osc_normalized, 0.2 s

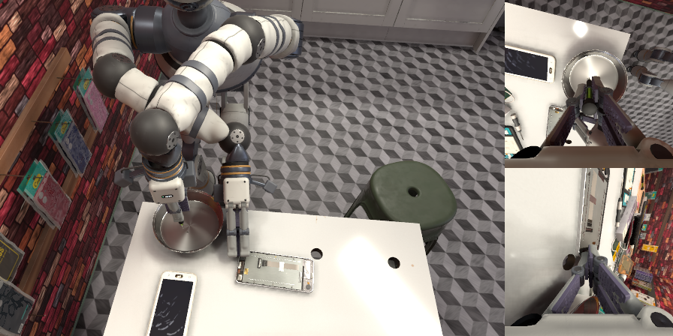R 579 156 23, 82 11 -55, 55 8 83, 0. L 545 33 105, 0 0 -100, -98 -21 0, 10. Camera 891 196 745, -59 -3 -81, -8 100 2

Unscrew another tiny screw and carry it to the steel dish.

[0.000, 0.000, 0.000, 0.000, 0.000, 0.000, 1.00, -0.004, -0.001, 0.004, 0.000, 0.000, 0.000, 1.00]
